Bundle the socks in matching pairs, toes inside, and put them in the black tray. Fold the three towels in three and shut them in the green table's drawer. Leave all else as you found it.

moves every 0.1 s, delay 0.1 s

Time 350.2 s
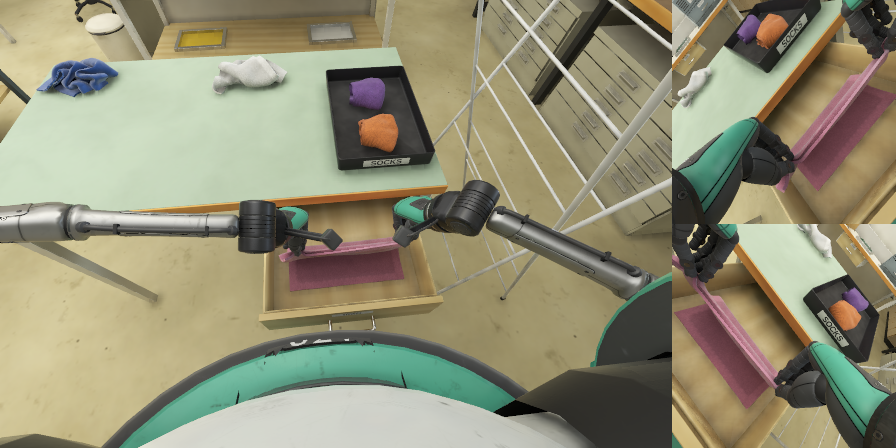C561 R537640314506599486457515589000t513540625i522552626m501552626r487547622l473549609e612575247 L481640309498599485480485403000t516462625i521447626m503452626r487453622l472452609e398559275 E494557

R502515485502500501500 L500516484502500500500
R502513487 L500513487502500500500
R501511490501500500500 L500510490502500500500
R501506495 L499506494
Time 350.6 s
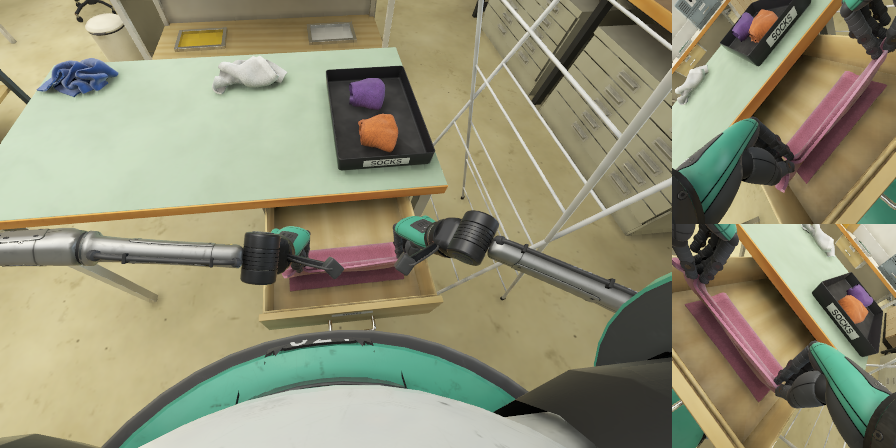C561 R538646308505599488456513589000t513540625i522552626m501552626r487547622l473549609e613574243 L482646303498599487481487403000t515462625i521447626m503452626r487453622l472452609e398563273 E494557

hold
hold
hold
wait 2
R501501497 L499501497
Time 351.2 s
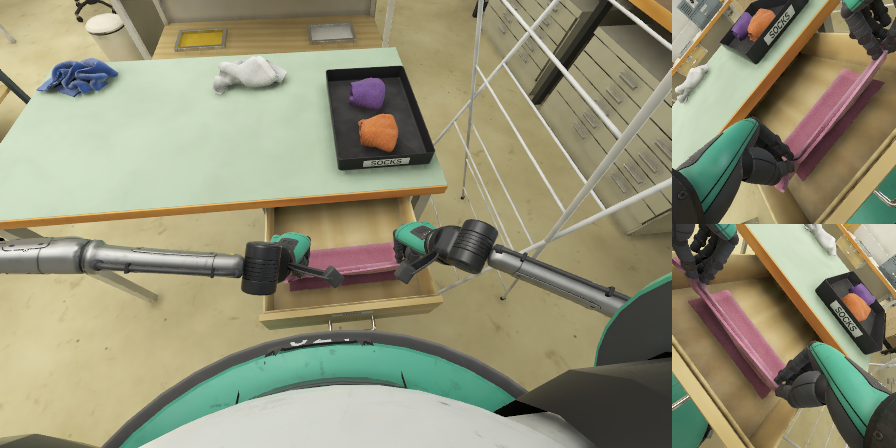C561 R538647307505599489456512589000t513540625i522552626m501552626r487547622l473549609e613574242 L482647302498599488481488403000t515462625i521447626m503452626r487453622l472452609e398563273 E494557

R501503494 L499503493
R501506491500500499500 L500506489499500501500e501502500
R502508489499500499500 L500508488e502502501
R502510487 L500510488498500500500e502505499
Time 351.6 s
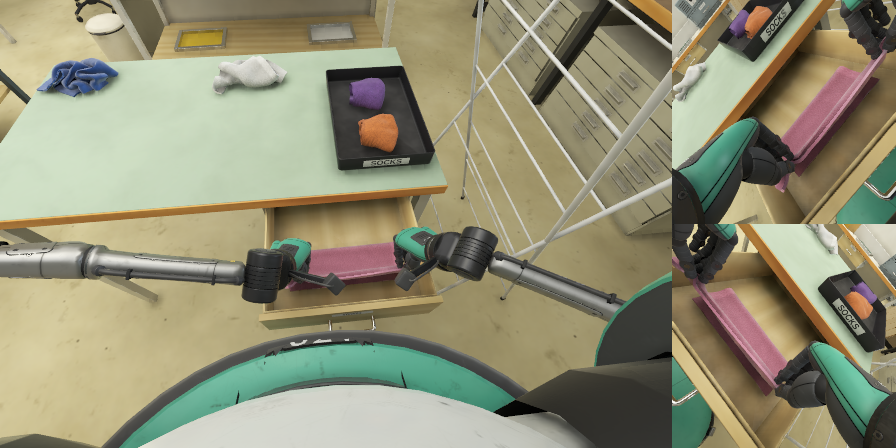C561 R538649304506599488456513589000t513540625i522552626m501552626r487547622l473549609e614574241 L482649298497599487481487403000t515462625i521447626m503452626r487453622l472452609e399564273 E494557

R502512487499500499500 L500512487498500500500e501507496
R502512488499500499500 L500513488e502507496
R501512490499500499500 L500512489499501501500
R501511492 L499510492
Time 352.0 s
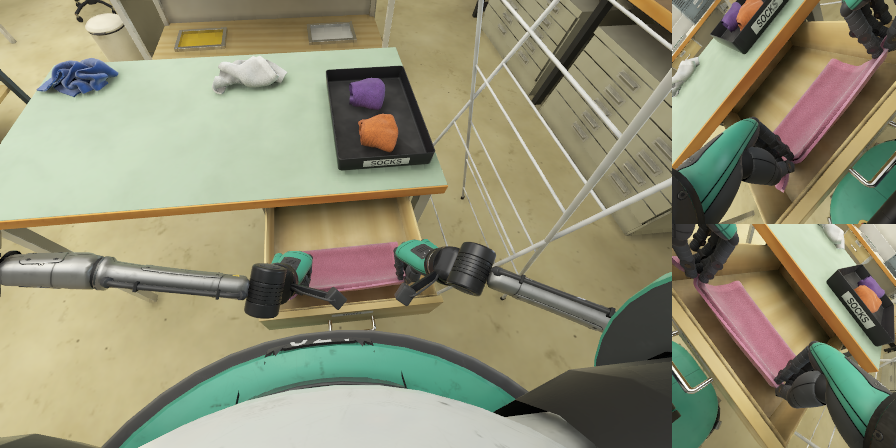C561 R539654298506599486457515589000t513540625i522552626m501552626r487547622l473549609e613574238 L483654293497599485481485403000t515462625i521447626m503452626r487453622l472452609e400567271 E494557

R501509495 L499509494499500500500
R501505498
hold
hold
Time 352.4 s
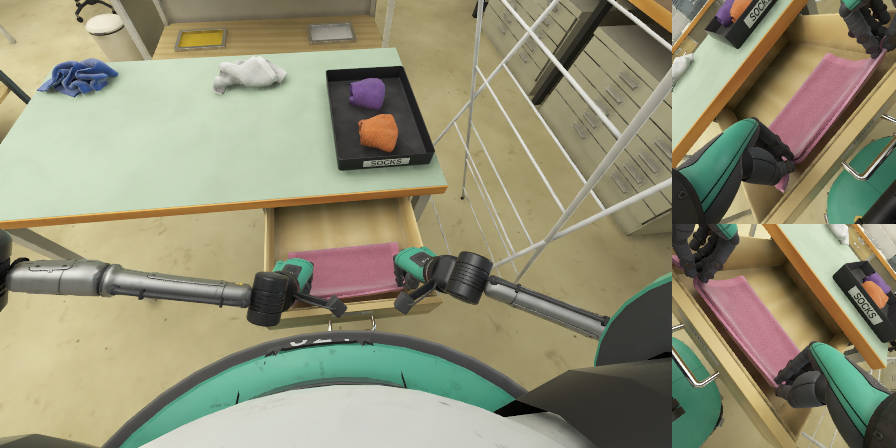C561 R539657297507599486457516589000t513540625i522551626m501552626r487547622l473549609e613575237 L483656291497599484481484403000t515462625i521447626m503452626r487453622l472452609e401569271 E494557

hold
Rt507539479i497477489m504490494r500501500l500501500 Lt505461479i498523489m502510494r500499500l500498500
Rt505521490i499491496m503497497r500507501l498507501 Lt502478490i499510495m501500497r500493500l498493501
Rt503500498i499507500m501507499r500513501l499511500 Lt500499498i500494500m500490499r500490500l499487500
Rt501492499i499509499m500509499r500510500l500513500 Lt498508499i500492499m498489498r500487500l501490500
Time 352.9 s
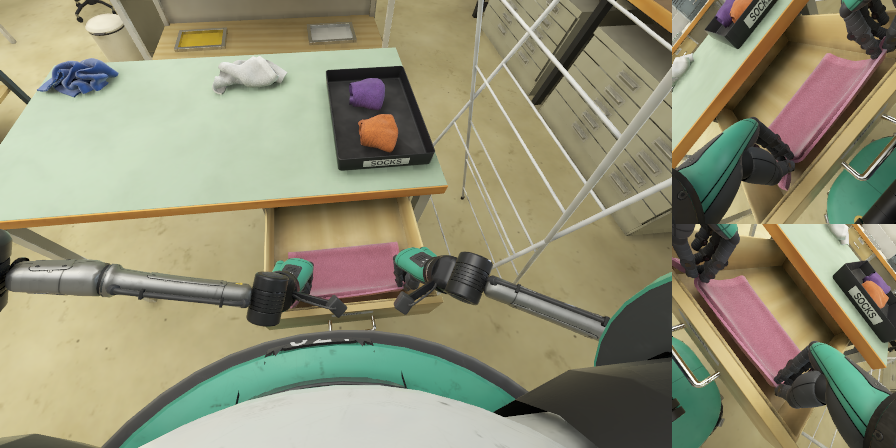C561 R539657297507599486457516589000t514539624i522554626m504555625r487553622l471555610e613575237 L483656291497599484481484403000t517460624i522443627m504447626r487447622l471445610e401569271 E494557

Rt501490500i499511499m501509500r500508499 Lt498511500i499494498m499489499r500490500l501491500
Rt501490500i499508498r500505499l501506500 Lt498510501i499495498l501495500
Rt500497501i500503500m500502501r500504500 Lt499503501i500499500m500497501
Ri500499500m500499500
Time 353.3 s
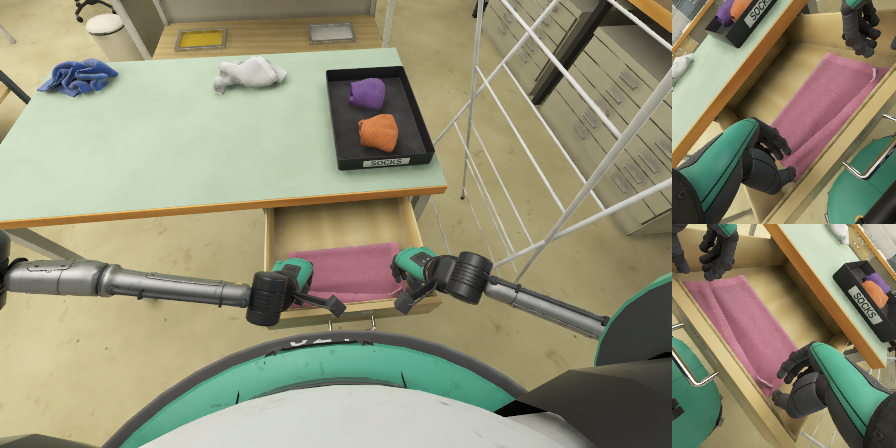C561 R539657297507599486457516589019t515530624i521564625m504563625r487562621l473564610e613575237 L482656291497599484481484403019t515470624i521437625m504436625r487438622l472436610e401569271 E494557

Rt500502500i500498501 Lm500501500
R499499501 L500499501t501499500m500501500
R499498502 L500499502
R500498502 L500499502
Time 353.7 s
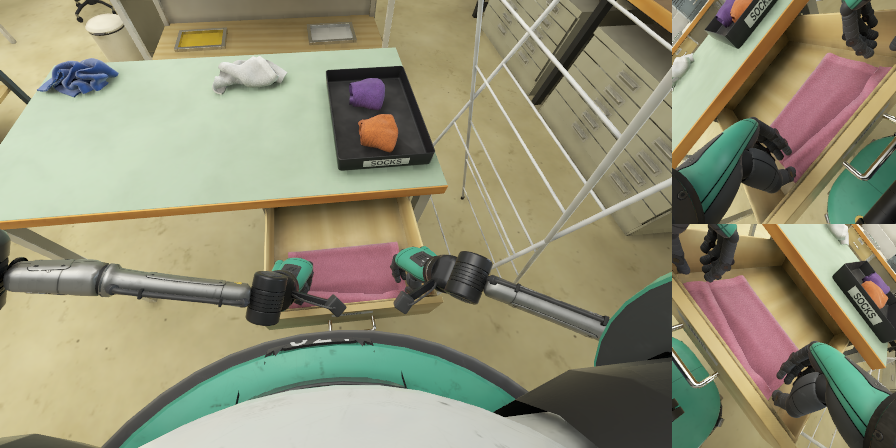C561 R539656297507599486457515589016t515531624i521563626m504562625r487563622l473565610e613575237 L482656292497599484481484403017t515469625i521438626m504437625r487437622l473436609e401568271 E494557

R500495503 L500495503
R499489504 L500489504
R498487509500501500500 L499487509501499500500
R496490517501504500500 L497490516501497500500
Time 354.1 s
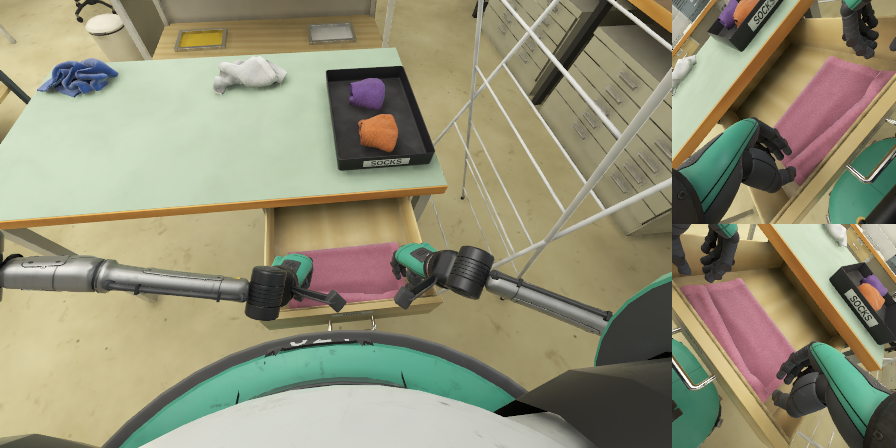C561 R539653300507599486457515589016t515531624i521563626m504562625r487563622l473565610e613575239 L482653294497599485481485403017t515469625i521438626m504437625r487437622l473436609e400567271 E494557

R495495517 L497494517501497500500
R497498510500502500500
L500500503
hold
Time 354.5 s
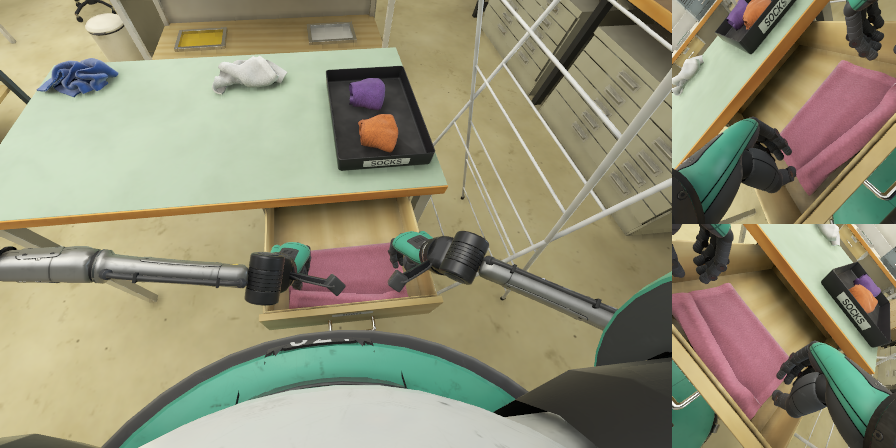C561 R538652304506599486460515591016t515531624i521563626m504562625r487563622l473565610e611577240 L482651298498599485484485402017t515469625i521438626m504437625r487437622l473436609e400566271 E494557

hold
R497501513501504501500t500494500i500506500m500506500r500506500l500506499 L498501513501497500500t500505500i500495500m500495500r500495500l500494500e502497505
R494503527502507501500t500491500i500508500m500509500r500509500l500508500 L496503527502495500500t500508500i500492500m500492500r500491500l500491500
R492506534503508501500l500507500 L494506535502494500500
